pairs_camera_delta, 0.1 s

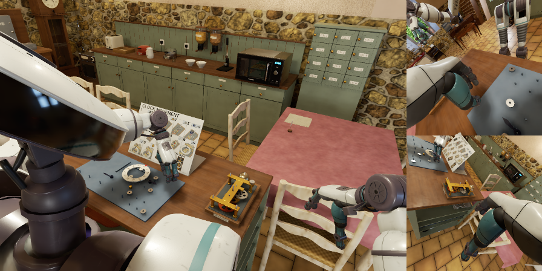R 364 261 743, -3 87 50, -21 -50 84, 119, tips 21 -14 152, 30 130 154, 6 130 155. L -160 181 1120, -1 87 49, -57 -40 72, 31, tips 21 -32 153, 34 -84 154, 9 -83 155. Base. Camera 837, 3 -86 -50

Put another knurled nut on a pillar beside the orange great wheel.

R: position x=+0 y=-1 z=+0 rotation rx=-0.1 ry=+0.0 rz=-0.1 thumb thumb_x=+0 thumb_y=+0 thumb_z=+0 index index_x=+0 index_y=+0 index_z=+0 | L: position x=-47 y=+21 z=+13 rotation rx=-0.6 ry=+1.6 rz=+1.1 thumb thumb_x=+0 thumb_y=+0 thumb_z=+0 index index_x=+0 index_y=+0 index_z=+0 middle middle_x=+0 middle_y=+0 middle_z=+0 | base forward=+0 left=+0 turn_left=+0.0
